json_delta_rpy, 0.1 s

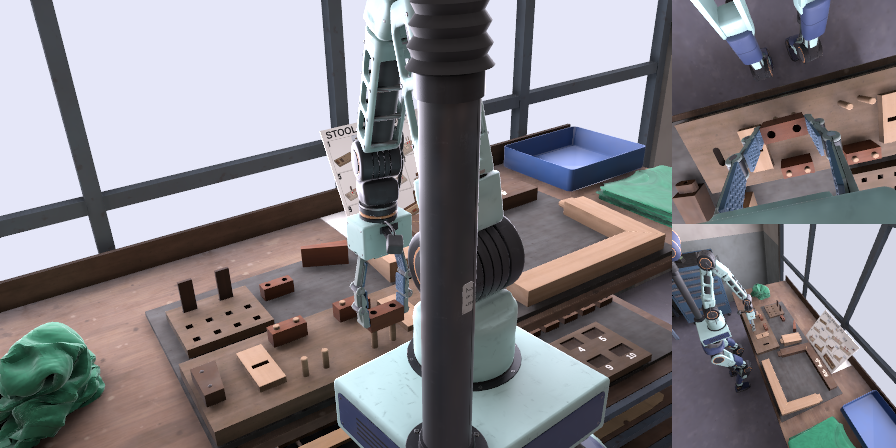R 293 -67 118, 0 0 -100, 9 100 0, 69. Base. Camera -449 490 731, 76 -49 -43, -56 -82 -7

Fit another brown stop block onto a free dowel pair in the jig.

{"arm": {"position": {"x": 0.9, "y": 0.1, "z": -4.2}, "grip": 0.44}}
